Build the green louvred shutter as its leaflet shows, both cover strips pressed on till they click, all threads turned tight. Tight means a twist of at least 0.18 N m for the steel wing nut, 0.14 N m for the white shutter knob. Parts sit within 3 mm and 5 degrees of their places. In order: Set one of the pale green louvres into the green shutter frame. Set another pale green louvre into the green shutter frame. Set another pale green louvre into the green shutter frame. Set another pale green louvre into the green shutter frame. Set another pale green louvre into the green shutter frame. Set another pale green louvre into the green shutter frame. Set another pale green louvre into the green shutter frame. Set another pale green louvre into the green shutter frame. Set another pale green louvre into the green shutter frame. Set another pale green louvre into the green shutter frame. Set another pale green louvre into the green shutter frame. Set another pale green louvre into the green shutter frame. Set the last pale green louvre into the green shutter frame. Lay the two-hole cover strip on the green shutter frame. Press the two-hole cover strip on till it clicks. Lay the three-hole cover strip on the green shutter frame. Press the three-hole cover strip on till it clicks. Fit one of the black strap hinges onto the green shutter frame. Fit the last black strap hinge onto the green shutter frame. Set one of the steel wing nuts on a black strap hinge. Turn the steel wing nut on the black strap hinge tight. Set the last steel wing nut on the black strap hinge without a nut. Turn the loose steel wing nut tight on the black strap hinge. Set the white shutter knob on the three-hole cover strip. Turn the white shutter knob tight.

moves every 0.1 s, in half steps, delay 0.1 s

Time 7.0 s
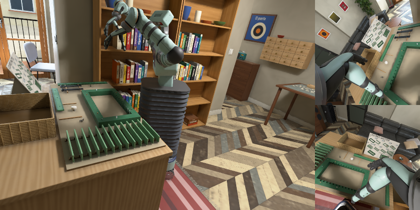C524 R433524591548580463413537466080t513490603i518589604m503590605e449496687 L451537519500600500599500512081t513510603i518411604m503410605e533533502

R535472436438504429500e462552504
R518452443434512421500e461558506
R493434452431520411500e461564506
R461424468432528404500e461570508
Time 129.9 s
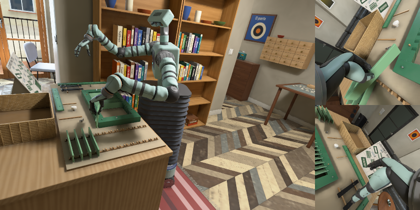C524 R375570600500600500440500420080t513490603i518589604m503590605e432568661 L440612473506600496600494505001t513468604i519454606m505455606e533580481

L489506614492548477500e447476488
L495510614489546474500e440478490
L495514614489544474500e429480495
L497514615488544473500e419488502
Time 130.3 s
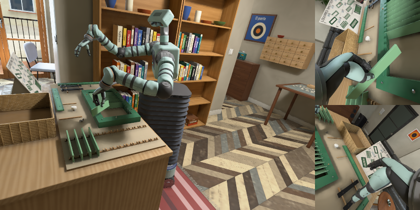C524 R375570600500600500440500420080t513490603i518589604m503590605e432568660 L438614497522596482592474472001t512468604i519454606m505455606e520575479

L497512615489546472500e408498509
L497512615490546473500e400506520
L497514615489544474500e394510531
L498514616488544473500e389510542
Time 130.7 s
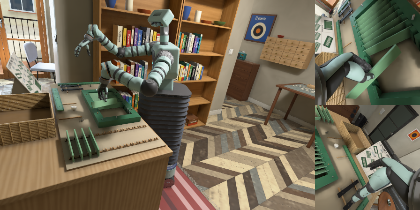C524 R375570600500600500440500420080t513490603i518589604m503590605e432568660 L438617521532587463571452448001t512468605i519454606m505455606e499576483

L499514612489544474500e390510553
L498516606491542476500e397506561
L499522582492532481500e424508555
L501530546496516489500e462518537
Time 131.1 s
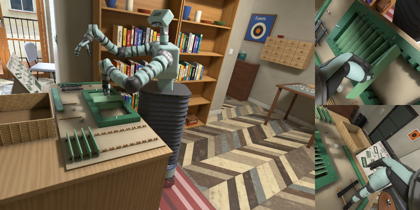C524 R375570600500600500440500420080t513490603i518589604m503590605e432568660 L437620543533577446542437435001t512468605i519454606m505455606e478579495

L501528518500506497500
L502516504
hold
hold
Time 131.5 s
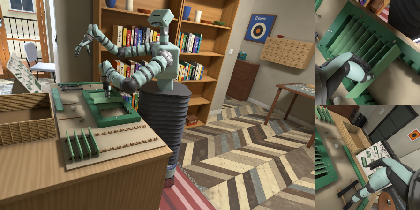C524 R376570600500600500440500420080t513490603i518589604m503590605e432568660 L437624545533577445539436434001t512468605i519454606m505455606e477582498

hold
L504502501502504501500
L506504499503506502500
L506506499503506502500
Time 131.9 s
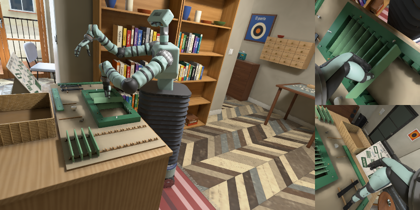C524 R375570600500600500440500420080t513490603i518589604m503590605e432568660 L438624545531578445538437432001t512468605i519454606m505455606e479583497

L506506499503506502500
L506506499
L505510496
L505510496
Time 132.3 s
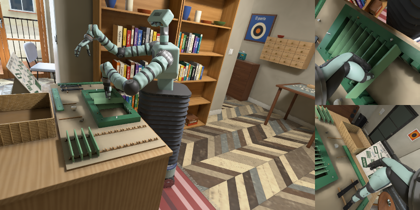C524 R375570600500600500440500420080t513490603i518589604m503590605e432568660 L438626544529579446537438430001t512468605i519454606m505455606e481584497

L505508496
L506506499
L506504502
L506504502501500498500
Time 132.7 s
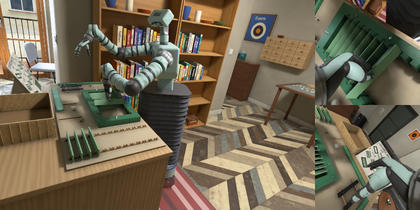C524 R375570600500600500440500420080t513490603i518589604m503590605e432568660 L439627543529579446537438430001t512468605i519454606m505455606e482585496

L504506498502498497500
L501506496504494495500
L501506496504494495500
hold
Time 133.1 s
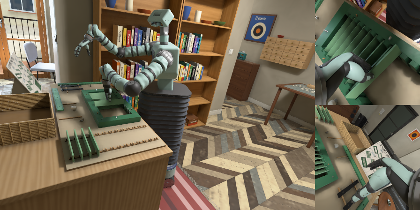C524 R375570600500600500440500420080t513490603i518589604m503590605e432568660 L439628542533579448537439430001t512468605i519454606m505455606e483585496

L500502500
hold
hold
L504504498512500507500
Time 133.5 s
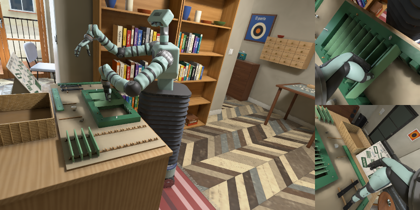C524 R375570600500600500440500420080t513490603i518589604m503590605e432568660 L439628542533579449537439430001t512468605i519454606m505455606e483585496

L506504495525498514500
L510508490530498517500
L510512487530498517500e567534488
L510512487530498517500e568536493
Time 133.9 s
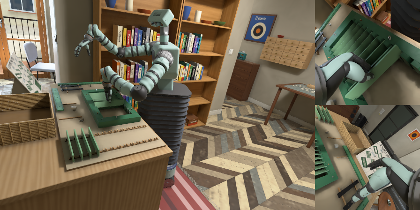C524 R376570600500600500440500420080t513490603i518589604m503590605e432568660 L440630541524591467544460420001t512468605i519454606m505455606e496592493

L508514489530500517500
L508514489528500519500
L510514487527498518500
L509514492522498514500
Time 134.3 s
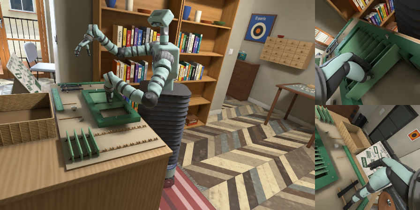C524 R376570600500600500440500420080t513490603i518589604m503590605e432568660 L442632538511599488548484414002t512468604i519453606m505454606e511599492

L506512495516498509500t500488495i499509496
L504510498509500504500
hold
hold
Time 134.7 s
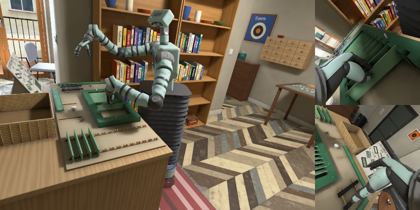C524 R376570600500600500440500420080t513490603i518589604m503590605e432568660 L442633537507600496549493413002t512467603i521453606m505454606e516601493

hold
Lt500494498i499505498m500504498
Lt500500501i499500500m500501500
Lt500501500i500499500m500499500
Lt500501500i500499500m500498500
Lt500501499i500498499m500498499
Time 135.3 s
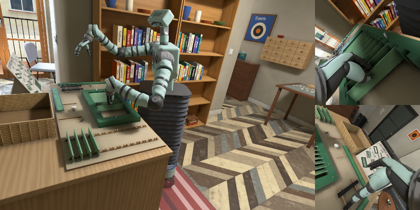C524 R375570600500600500440500420080t513490603i518589604m503590605e432568660 L442633537507600496549493413006t512470604i521451606m505452607e516601494

Lt500502500i500497500m500497500
Lt500502500i500497500m500496500
hold
L497492508m500496501
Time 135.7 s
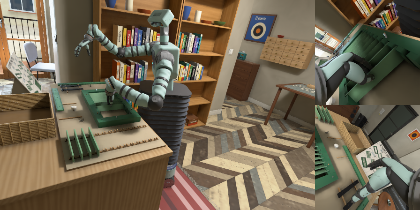C524 R376570600500600500440500420080t513490603i518589604m503590605e432568660 L442633537507600496549493413010t512472604i521448606m505452605e516601494

L492474517m499495501
L492454511499498502500t500499500
L494436491499492502500m500497500e484462475
L496442455500480500500t501500500m501500499e506460472
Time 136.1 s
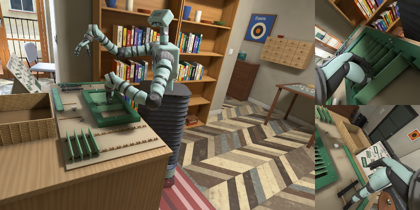C524 R375570600500600500440500420080t513490603i518589604m503590605e432568660 L440623538507600496552493415012t512472604i521448606m504447606e512596490

L493464415500462503500m501501499e532468474
L491482391499452504500i499501499e546476479
L489488384499450504500t500501501m500501500e539478484
L486488385499450504500e531480488
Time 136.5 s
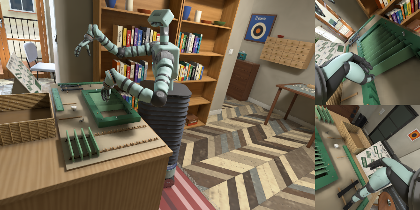C524 R376570600500600500440500420080t513490603i518589604m503590605e432568660 L438617516505600499577495436012t513472604i520449605m505448605e521591486

L488488386498448503500e526482489
L489488384498448503500e517484490
L489488384498448503500e509486492
L489488384498450503500e502486494
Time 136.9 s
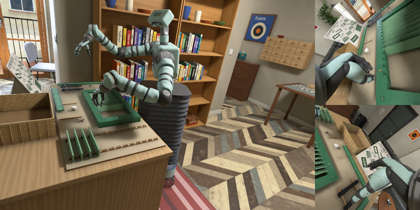C524 R375570600500600500440500420080t513490603i518589604m503590605e432568661 L435614490503600500596497471012t512473605i520449605m505448605e526588484

L489488384498450503500e495486494
L497492388498448503500
L509500392498448503500
L522508394496448502500
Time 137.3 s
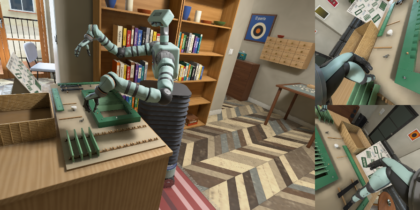C524 R375570600500600500440500420080t513490603i518589604m503590605e432568661 L434612468501600502600499504012t512473605i520449605m505448605e526586483

L537518400496448502500
L548526409497450500500e518506503
L548532419497456500500
L537536440497468500500
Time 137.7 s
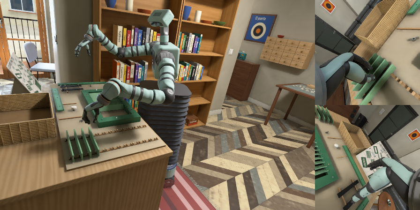C524 R376570600500600500440500420080t513490603i518589604m503590605e432568661 L443617444500600501590500544012t512473605i520449605m505448605e530586484

L522540471498482499500
L510532493498492499500
hold
L502504501
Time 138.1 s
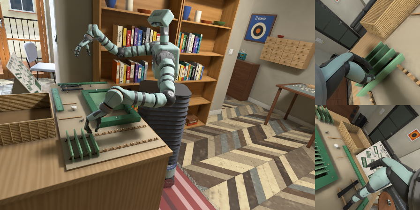C524 R375570600500600500440500420080t513490603i518589604m503590605e432568661 L445623440500600501586500552012t512473605i520449605m505448605e531588485

hold
hold
L503514502t500504500i500496501m500497500
L503528502
L502534501
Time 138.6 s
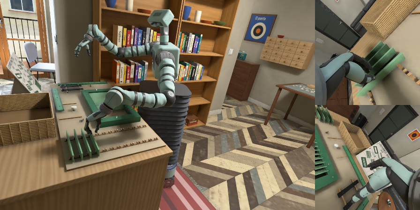C524 R375570600500600500440500420080t513490603i518589604m503590605e432568661 L445625440500600500586500552015t512474605i520447605m505447605e530590486

L502534501497500500500i500499500
L502530501
L503524502
L503512502
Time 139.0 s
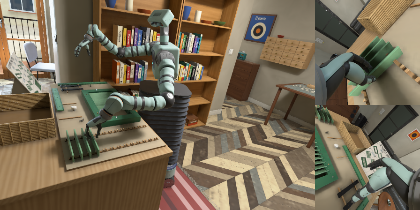C524 R375570600500600500440500420080t513490603i518589604m503590605e432568661 L445632439500600500586500551019t512477605i520445606m505445606e530593487

hold
hold
Lt500493500i500506500m500506500
hold
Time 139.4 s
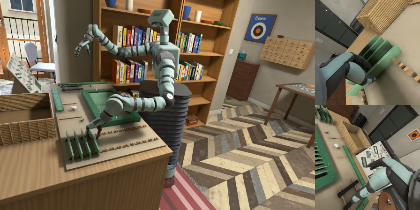C524 R376570600500600500440500420080t513490603i518589604m503590605e432568661 L446633440500600499586500552019t512476605i520445606m505445606e530593487

Lt500493500i500507500m500506500
Lt500494500i500507500m500506500
Lt500494500i500507500m500506500
Lt500498499m500504499
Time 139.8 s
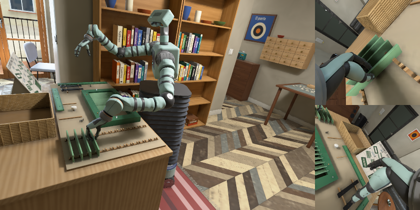C524 R375570600500600500440500420080t513490603i518589604m503590605e432568661 L446633439500600499586500552004t512469605i520453606m505453606e530593487

Lt501493497i499504498
Lt502487495i498506497m500504497
Lt502483493i498506496m499505496
Lt502484494i498507497
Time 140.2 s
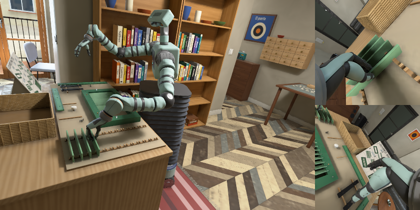C524 R375570600500600500440500420080t513490603i518589604m503590605e432568661 L446633439500600499586500552002t513468605i520454606m506454605e530593487

L500486503m499506497
L500464503t502487495
L497444510500506500500
L489430524500514500500
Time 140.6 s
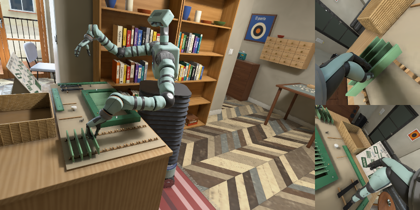C524 R375570600500600500440500420080t513490603i518589604m503590605e432568661 L445627440500600499586501551001t512467604i520453606m505453605e531590485

L473432550501524498500
L456448579501540498500e473482490
L451464598500550497500
L460476607499552492500
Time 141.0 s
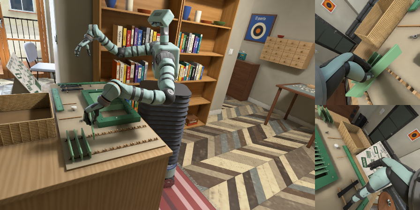C524 R376570600500600500440500420080t513490603i518589604m503590605e432568661 L438614453501600499596499529001t512467604i520453606m505453605e527585483

L477486610496552485500
L493498612494550481500
L503506612492548477500e470482493
L509510612489546474500e465482494
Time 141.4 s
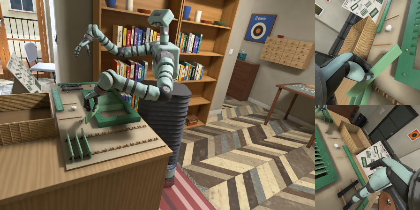C524 R375570600500600500440500420080t513490603i518589604m503590605e432568661 L434612477512599492599487492001t512467604i520453606m505453605e522581481

L511512613488544473500e455480494
L513514612489544472500e444482498
L513514612489546472500e435486504
L513514612490546473500e426490509
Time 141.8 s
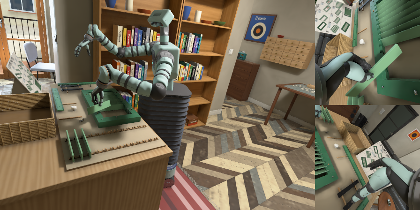C524 R375570600500600500440500420080t513490603i518589604m503590605e432568660 L437615501527593475586465462001t512467604i520453606m505453605e511578481

L515514614490544473500e417496518
L515514614488544473500e410502527
L513514610489544474500e405504537
L513516607489542474500e406504545
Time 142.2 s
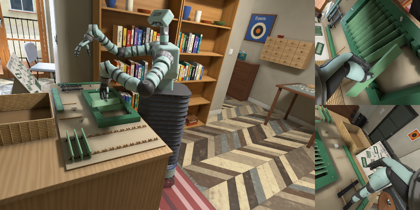C524 R375570600500600500440500420080t513490603i518589604m503590605e432568660 L440618524533583456560445441001t512467604i520453606m505453605e493579487

L511522583492532481500
L506532545496518489500t501487496i499509497
L504530518499508494500
hold
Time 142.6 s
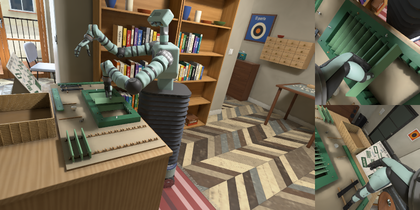C524 R375570600500600500440500420080t513490603i518589604m503590605e433568660 L441623538533576444539435435001t512467604i520454606m505453605e483582494

hold
hold
hold
L502502501499498504500
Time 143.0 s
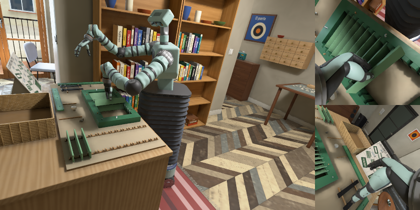C524 R375570600500600500440500420080t513490603i518589604m503590605e433568660 L441624538533576445539435434001t512468605i521455606m505453605e484582494

L502504501498498509500
L504504501497498510500
L503504500497496510500
L503504500498496509500
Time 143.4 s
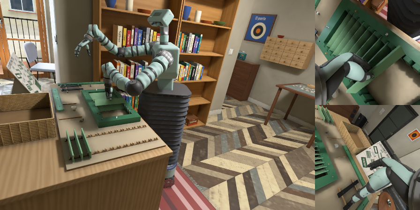C524 R375570600500600500440500420080t513490603i518589604m503590605e433568660 L442624538529578444544437436001t512468605i521455606m505453605e486584493

L503504500498498509500
L504506498
L505510496
L505510496
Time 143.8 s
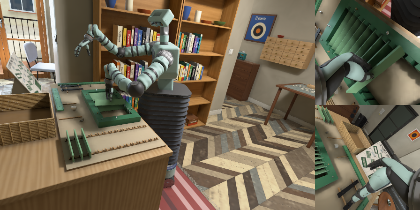C524 R375570600500600500440500420080t513490603i518589604m503590605e433568660 L442625538526578444548439437001t512468605i521455606m505453605e488585492

L505508496
L506506499t503486495
L508504503
L506504502501498498500
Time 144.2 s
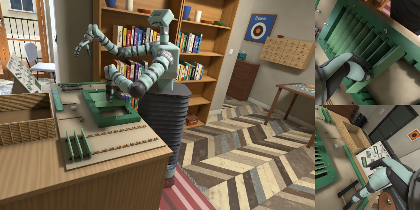C524 R375570600500600500440500420080t513490603i518589604m503590605e433568660 L443627537527578444548439437001t512468605i521455606m505453605e489585492

L501506498502496497500
L501508496504496495500
L502506494504496495500
L501504496501496498500
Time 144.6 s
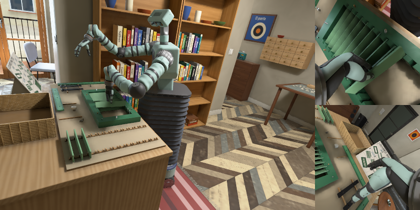C524 R375570600500600500440500420080t513490603i518589604m503590605e433568660 L443628536530579446547439437001t512468605i521455606m505453605e490585492

Le496504502
hold
L502502504i497508496
L503500502502500501500
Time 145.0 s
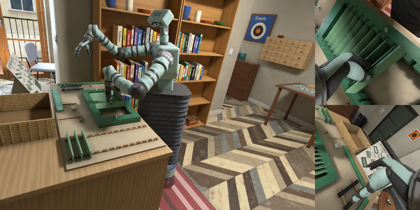C524 R375570600500600500440500420080t513490603i518589604m503590605e432568660 L443628536531579447548439437001t512468605i521455606m505453605e490586492

L506502499512500507500
L505504496522502514500
L509508492528502519500
L508512489529502522500
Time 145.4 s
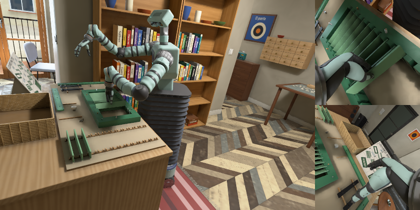C524 R376570600500600500440500420080t513490603i518589604m503590605e432568660 L443629535525587457552450430001t512468605i520455605m505453605e500590490

L508514489529502522500e576532499
L508514489530502520500e575532506
L510514490527502520500
L510514490526502519500
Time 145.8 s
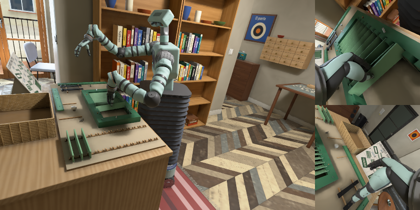C524 R376570600500600500440500420080t513490603i518589604m503590605e432568660 L445631533510597478556476421002t512468605i520454605m505453606e517597490

L509514492521502516500
L506512495516500512500
L504512498i498510496m500509495
hold
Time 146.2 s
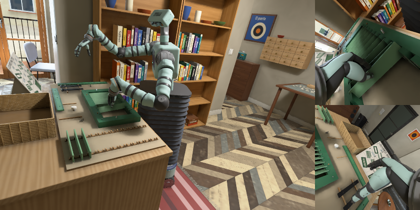C524 R376570600500600500440500420080t513490603i518589604m503590605e432568660 L446632531500600491558493419002t512467604i520452606m505452606e525600492

hold
hold
Lt503491497i498508497m499507496
Lt501497499i500503499m500502499
Lt500501500i500499500m500499500
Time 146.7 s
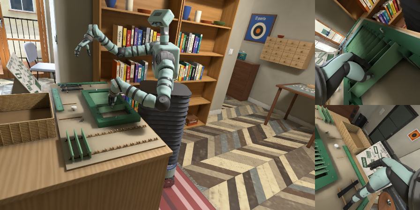C524 R376570600500600500440500420080t513490603i518589604m503590605e432568660 L446633531500600491558493419003t512467604i520453606m506452606e525600492

Lt500501500i500498500m500499500
Lt500501500i500498500m500498500
Lt500501500i500498500m500497500
Lt500503500i500497500m500495500
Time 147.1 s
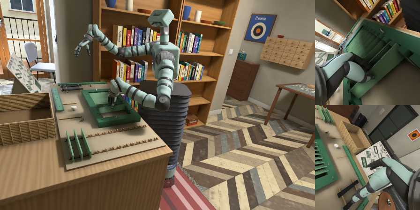C524 R376570600500600500440500420080t513490603i518589604m503590605e432568660 L446633531500600491558493419008t511470605i520450606m506450606e525600493

Lm500494500
Lt501502499
Lm500493501
L501498506m500492502
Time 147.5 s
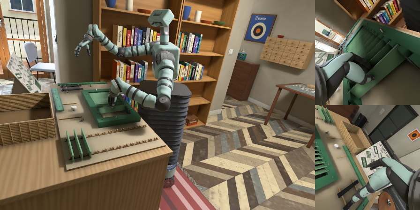C524 R376570600500600500440500420080t513490603i518589604m503590605e432568660 L446633531500600492558493419011t512473604i520448606m505450604e526600493

L495482514t500499500
L490464517m501492503
L490446500499496502500t500500501m500499501
L492436474500488503500m500504499e490462473
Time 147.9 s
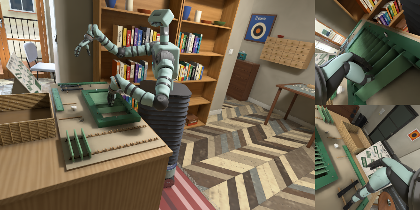C524 R375570600500600500440500420080t513490603i518589604m503590605e432568660 L444625532499600491559493419015t512472604i520448606m506442607e522596489

L485454436503474502500m500505498e506468479
L477478403504460501500t501500500i500501500m500504499e516476485
L473486390504454501500e513482490
L471488388503454502500e507484490
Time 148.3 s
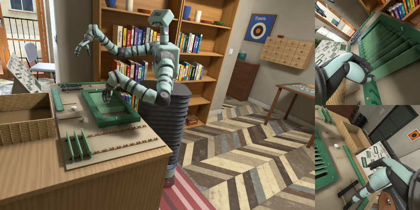C524 R376570600500600500440500420080t513490603i518589604m503590605e432568660 L439618513500600495578497438012t512473605i520448606m506448606e525591486

L471488388502454501500e500484490
L471488388502452501500e492484491
L473488390500452503500e486484492
L473488390500452503500e479484492
